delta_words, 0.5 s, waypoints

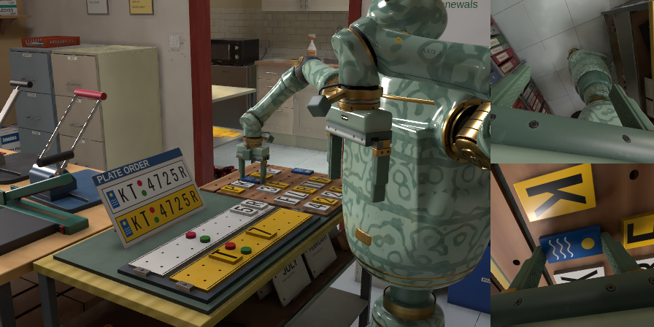R 21 594 1839, -2 100 -1, 84 1 -54, 75. L 172 272 817, 0 100 0, -39 0 92, 110. Base. Camera 629, 0 28 96, 100 1 0

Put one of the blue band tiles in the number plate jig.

R left 1 up 26 near 11 ccw 3 close 10 L near 1 B500500500
